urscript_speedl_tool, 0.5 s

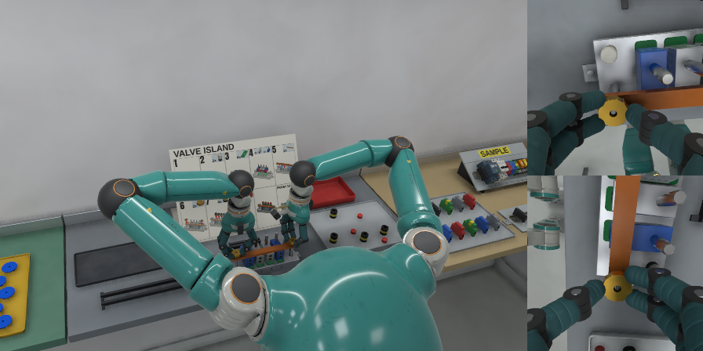R 149 888 962, 0 100 0, -48 0 88, 16, tips 0 -17 145, 12 16 146, -12 16 147. L -16 889 902, 0 100 0, 98 0 21, 16, tips 0 17 145, 12 -16 146, -12 -15 146. Base. Camera 982, 4 57 82, 100 -7 0

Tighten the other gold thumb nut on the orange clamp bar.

speedl(in_tool([0.004, 0.002, 0.000, 0.00, 0.01, 1.95]), a=5) # right
rq_move(253) # right
set_thumb([0.000, 0.000, 0.000]) # right
set_index([0.000, 0.000, 0.000]) # right
set_middle([0.000, 0.000, 0.000]) # right
speedl(in_tool([-0.004, -0.002, 0.000, 0.01, 0.01, 2.19]), a=5) # left
rq_move(253) # left
set_thumb([0.000, 0.000, 0.000]) # left
set_index([0.000, 0.000, 0.000]) # left
set_middle([0.000, 0.000, 0.000]) # left
set_base([0.000, 0.000, 0.000])
